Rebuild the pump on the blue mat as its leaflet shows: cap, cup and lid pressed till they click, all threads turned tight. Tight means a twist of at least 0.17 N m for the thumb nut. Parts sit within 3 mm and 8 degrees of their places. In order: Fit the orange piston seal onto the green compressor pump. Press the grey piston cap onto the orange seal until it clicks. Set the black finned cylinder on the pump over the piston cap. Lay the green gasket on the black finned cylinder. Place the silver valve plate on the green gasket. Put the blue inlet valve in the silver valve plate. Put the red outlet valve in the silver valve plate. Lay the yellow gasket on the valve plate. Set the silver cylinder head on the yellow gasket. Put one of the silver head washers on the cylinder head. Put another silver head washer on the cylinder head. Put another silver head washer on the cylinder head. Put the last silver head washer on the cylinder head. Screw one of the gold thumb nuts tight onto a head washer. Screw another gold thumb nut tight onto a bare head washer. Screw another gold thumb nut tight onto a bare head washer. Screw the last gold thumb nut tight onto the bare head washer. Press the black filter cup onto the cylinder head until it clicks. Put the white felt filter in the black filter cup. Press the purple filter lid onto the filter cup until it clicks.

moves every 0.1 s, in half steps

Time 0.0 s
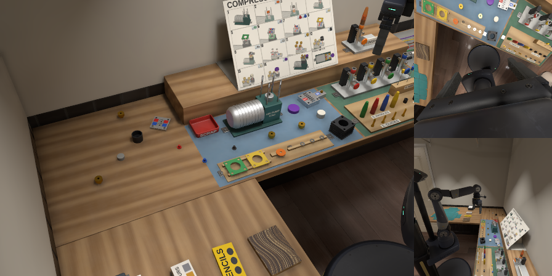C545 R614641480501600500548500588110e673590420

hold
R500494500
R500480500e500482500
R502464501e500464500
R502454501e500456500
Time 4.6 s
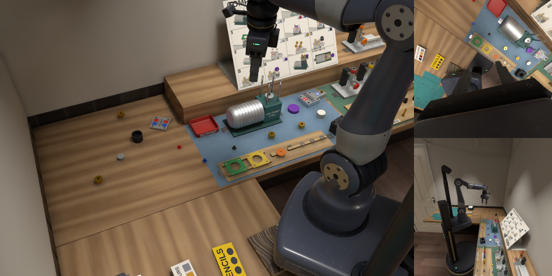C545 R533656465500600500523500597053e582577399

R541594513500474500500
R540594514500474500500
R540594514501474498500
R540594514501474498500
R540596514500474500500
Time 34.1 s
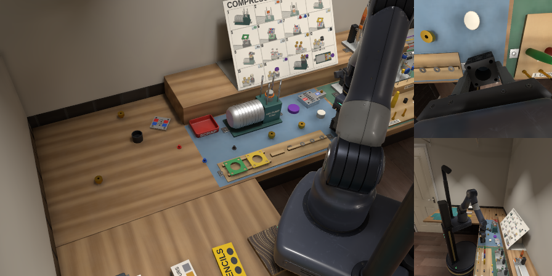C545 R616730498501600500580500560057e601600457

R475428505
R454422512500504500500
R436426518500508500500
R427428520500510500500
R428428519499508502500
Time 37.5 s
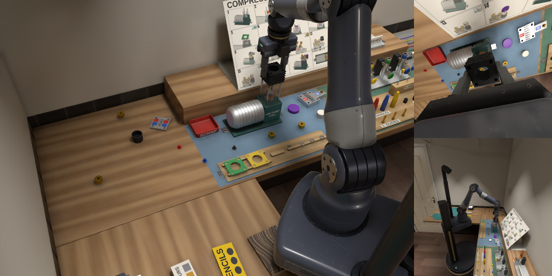C545 R555693517500600500592500538057e571590446

R501516498
R501536498
R501552498
R500558500
R500562500
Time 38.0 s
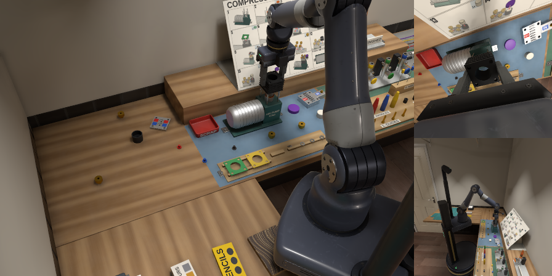C545 R556701517500600500592500538057e570594451

R501560498
R501544498
R501526498
hold
R501502498500500500510
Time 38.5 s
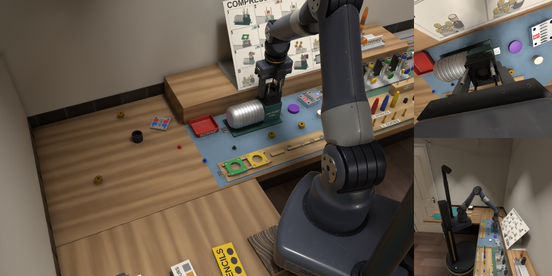C545 R555714517500600500592500538057e569598456

hold
hold
hold
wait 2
R500480497
R500458497
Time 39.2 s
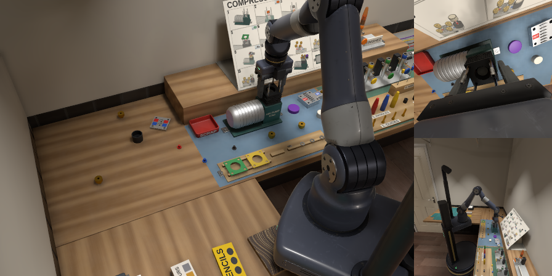C545 R556713517500600500592500538067e569597455

R501438498
R501430498
R500426497
R496428492500496500503
R484440469500476500500
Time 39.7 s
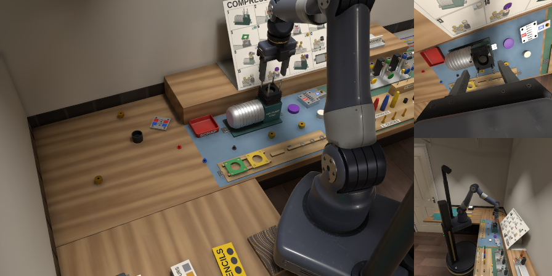C545 R555696517500600500592500538067e571591446

R470456442500456500500
R458488419500442500500
R454520411500434500500
R454544411500432500500
R454554414500434500500
